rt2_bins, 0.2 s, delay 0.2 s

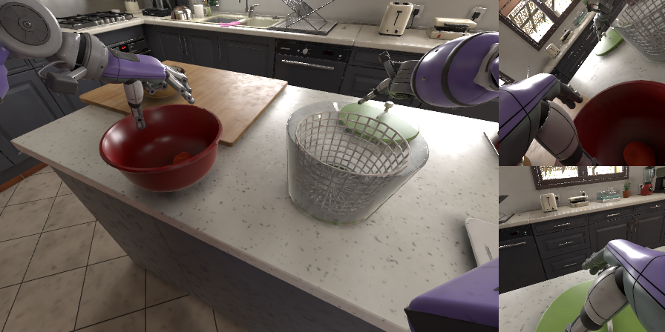R 671 -638 90, 68 -1 -74, 16 -98 15, 96, tips 15 -12 123, 21 106 124, 4 106 125, -13 107 122. L 618 7 174, 25 -15 -96, -31 92 -23, 96, tips 15 11 123, 24 -105 124, 6 -105 126, -10 -40 65. Camera 174 -28 390, 69 -24 -68, -33 -94 0

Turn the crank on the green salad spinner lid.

0 128 128 128 128 128 128 0 128 128 128 128 128 128 128 128 128 128 128 128 138 140 149 99 116 141 0 128 129 128 128 128 128 128 128 128 128 128 128
